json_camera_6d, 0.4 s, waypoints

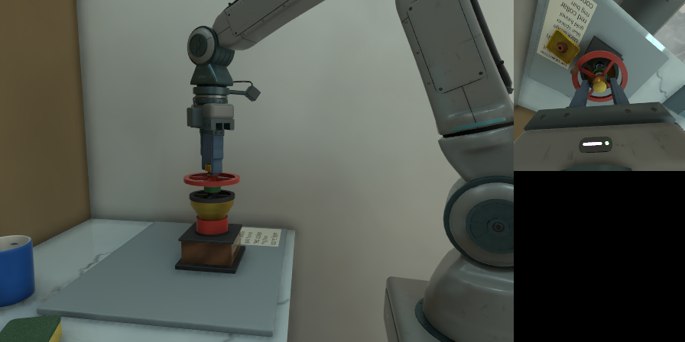R -90 -11 690, -2 99 17, 49 16 -86, 40. Camera 316, 1 -99 -17
{"arm": {"position": [-0.090, -0.011, 0.690], "rotation": [0.870, -0.069, 0.488, 0.492, 0.158, -0.856], "gripper": 0.040}}

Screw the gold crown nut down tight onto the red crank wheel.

{"arm": {"position": [-0.090, -0.011, 0.690], "rotation": [0.068, -0.172, 0.983, 0.998, 0.027, -0.064], "gripper": 0.040}}
